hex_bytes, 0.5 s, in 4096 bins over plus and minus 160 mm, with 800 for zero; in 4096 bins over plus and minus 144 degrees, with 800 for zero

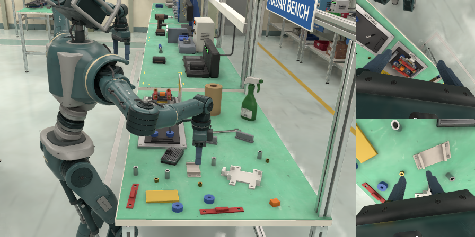R 98 681 1251, -1 100 1, 10 0 99, 49. L -261 457 1856, 0 100 0, -56 0 83, 110. Base. Camera 1619, 1 39 92, 100 -3 0

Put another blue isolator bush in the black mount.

6243108B28008008008E0800800800800800800000800800800
